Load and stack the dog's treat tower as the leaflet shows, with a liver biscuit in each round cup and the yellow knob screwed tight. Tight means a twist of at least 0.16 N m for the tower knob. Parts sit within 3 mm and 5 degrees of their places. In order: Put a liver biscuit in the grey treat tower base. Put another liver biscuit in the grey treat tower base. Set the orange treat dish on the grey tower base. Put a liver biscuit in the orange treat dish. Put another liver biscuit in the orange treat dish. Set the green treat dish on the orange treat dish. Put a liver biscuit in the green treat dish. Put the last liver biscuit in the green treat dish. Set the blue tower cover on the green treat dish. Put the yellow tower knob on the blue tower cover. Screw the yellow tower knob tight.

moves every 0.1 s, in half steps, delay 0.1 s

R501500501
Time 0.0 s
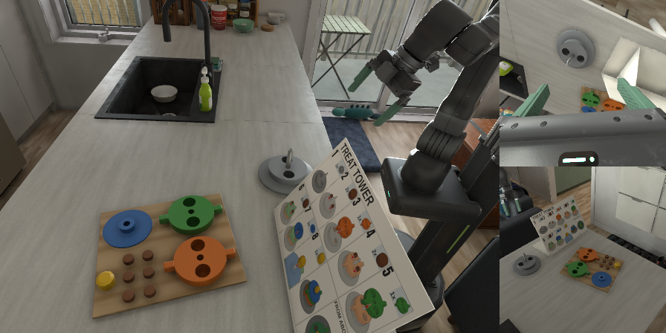C540 R579595427460591513539529413110e676541474

R501496501
R500484503e500484500
R499468501e500466500
R500454500e500456500
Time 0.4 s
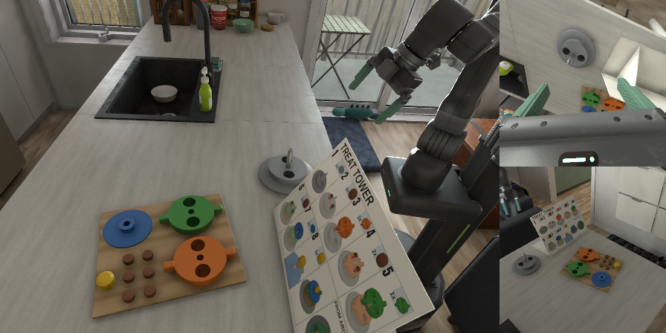C540 R579592427460591513539529413110e676540474

R501446501e500456500
R501448501e500458500
R500456503e500460500
R499462501e500460500
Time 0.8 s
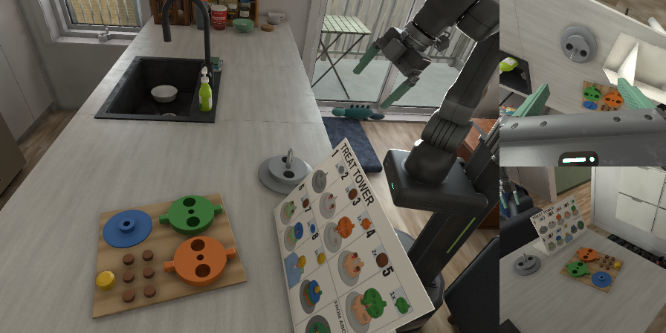C540 R579581427460591513539529413110e676531474

R499460501e500458500
R501458501e500458500
R501458501e500458500
R501462501e500458500
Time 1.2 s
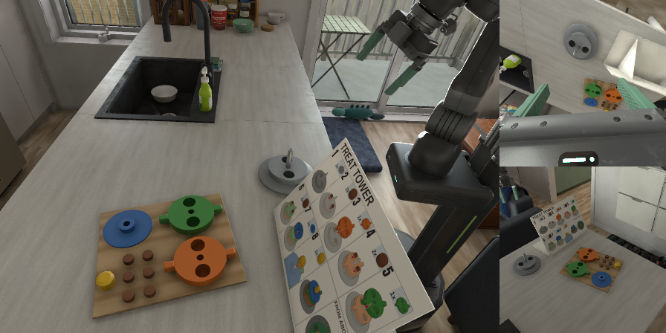C540 R579572427460591513539529413110e676522474

R501472501e500458500
R500486503
hold
hold
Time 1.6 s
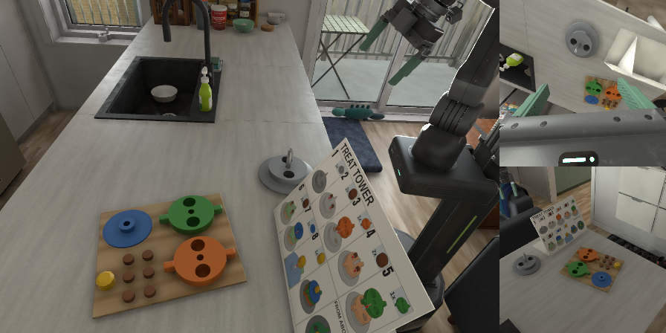C540 R579568427460591513539529413110e676514474

hold
hold
R500498500 B501501500
B503507502
B507515504
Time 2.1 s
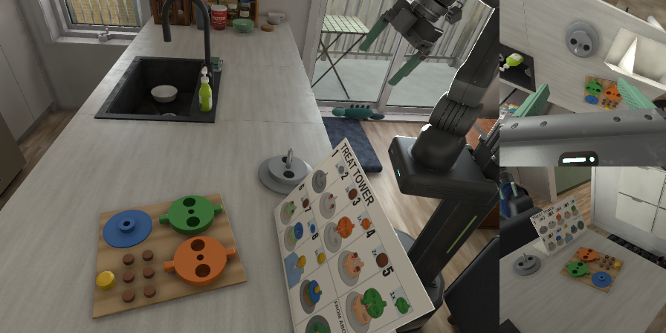C540 R579568427460591513539529413110e676514474

B511525506
B515533507
B519541509
B522548511
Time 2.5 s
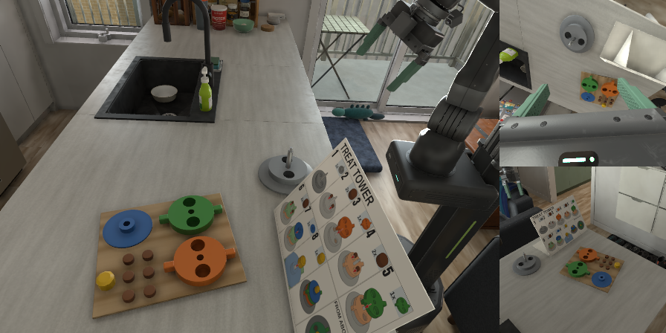C540 R574567417460591512540529413110e670514465

R499500499 B525554513
B526558514
B527560514
B528562515
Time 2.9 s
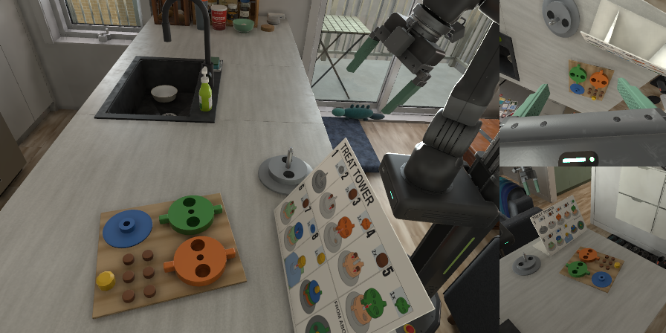C540 R562568391460591511544529415110e657514443

B529563515
B528562514
B527559514
B525555513
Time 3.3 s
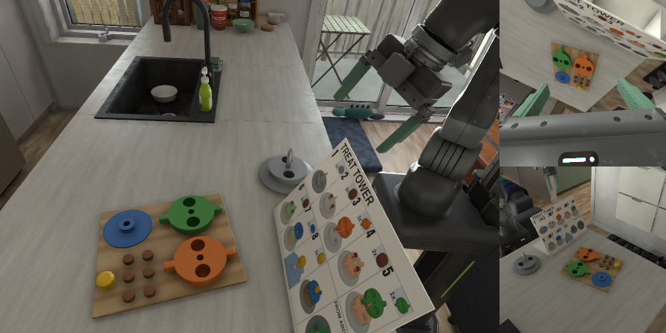C540 R550568360459591509547529417110e642514417

B523550512
B520544510
B517536509
B513528507
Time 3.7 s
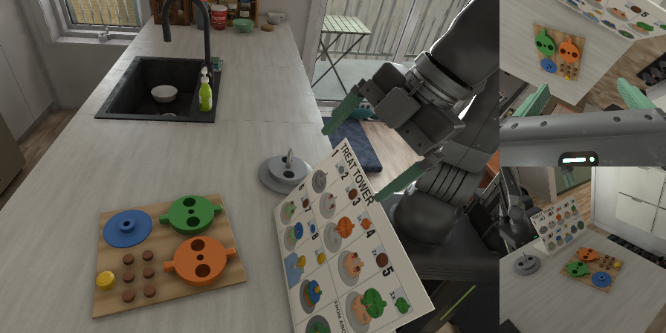C540 R541568335459591508550529419110e631514395

B509519505
B504510502
hold
hold
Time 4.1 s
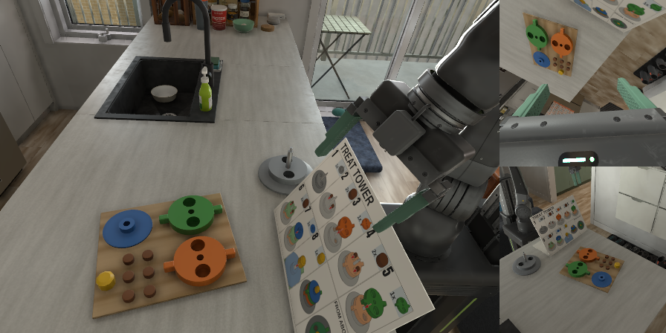C540 R537568324459591507551529419110e627514386

hold
hold
hold
hold
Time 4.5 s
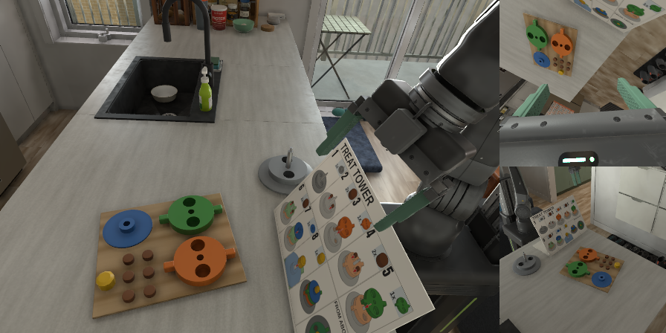C540 R538568325459591507551529419110e627514385

hold
R493504499496506499460
R484510496493512499460
R472520492489520497460
R466526489483528495500
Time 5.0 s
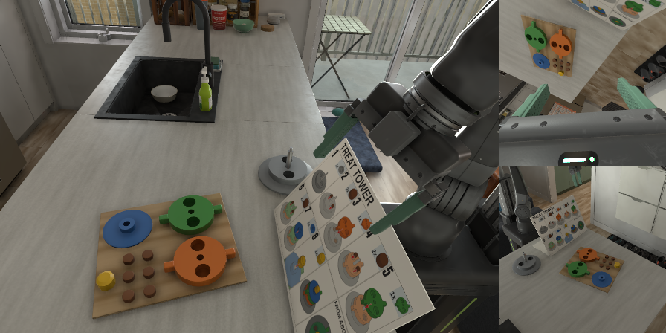C540 R536569324460591506548527416110e626514384

R459528488481530493500
R459528488482530496460
R459528488482532496466
R459530491480532495500
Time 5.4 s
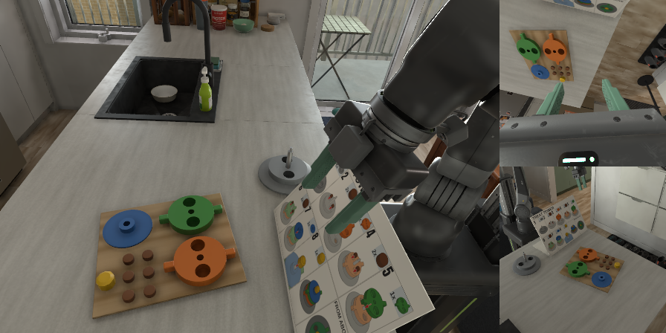C540 R528575321464593502529514405053e620515378

R457530489480532495500
R459528491482532496500
R457530492483532495500
R457530495483532495500
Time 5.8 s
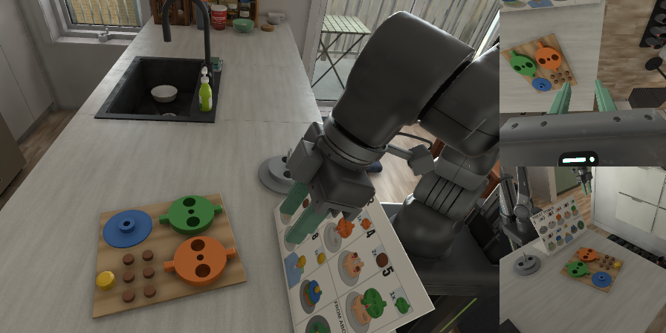C540 R519581319468595497506499400038e613516372

R456530497483532495500
R456530499483532495500
R458530501482532496500
R456530502482532496500
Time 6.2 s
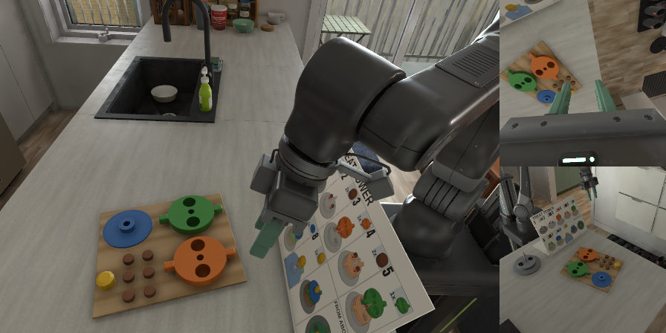C540 R509588317471596493481487403038e605518367

R456530505483532495500
R456530505483534495500
R456530508483534495500
R456530508483532495500
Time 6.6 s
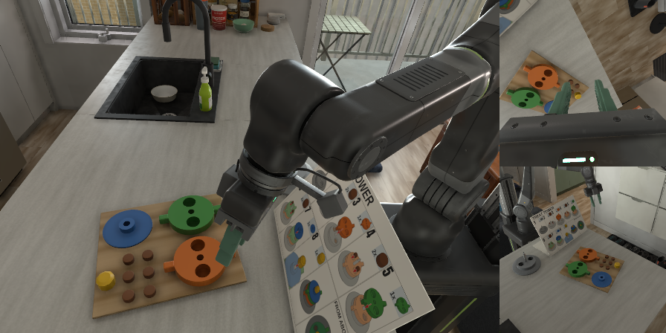C540 R499595318473595487457476413038e597521364

R456532511483532495500
R456532511484532493500
R456530514484532493500
R458530515483534495500
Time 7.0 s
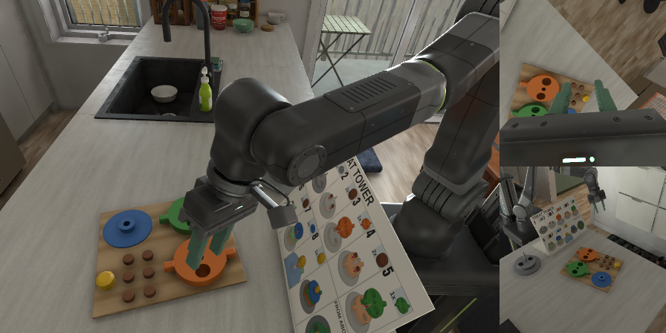C540 R489602319474595482436469430038e589524362

R459532516483534495500
R458532518483532495500
R458532521484532493500
R458532521484534493500
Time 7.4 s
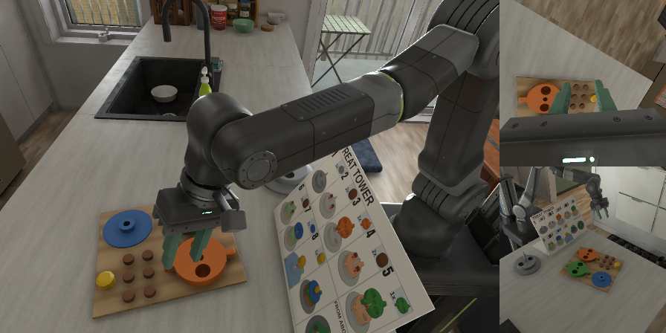C540 R479610322473593477420465452038e580528362

R459530522484534493500
R461532523483532495500
R460532528483532495500
R460532528484532493500
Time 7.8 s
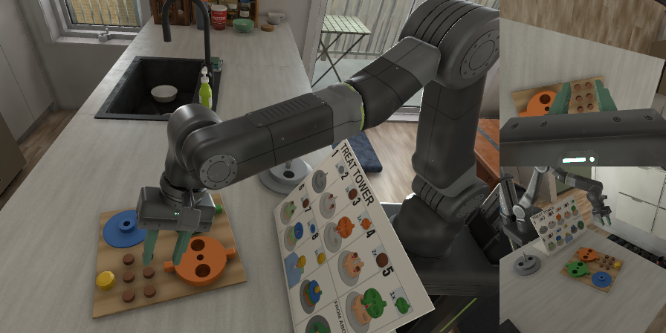C540 R470617327472592472409465478038e572532362

R461532529484532493500
R461532529483532495500
R461532532483534495500
R462534533484534493500
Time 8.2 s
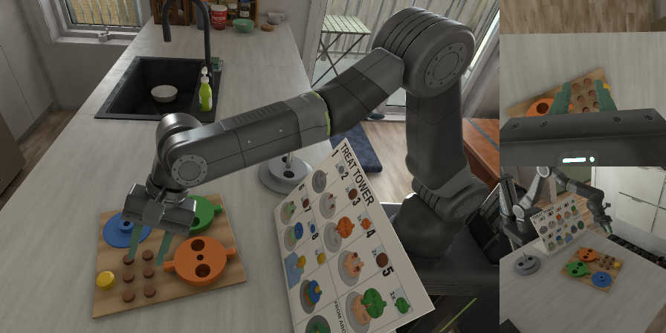C540 R461625333469590468405469505038e564537364

R462534536484532493500
R464534537483532495500
R465534539483532495500
R467532540484532493500
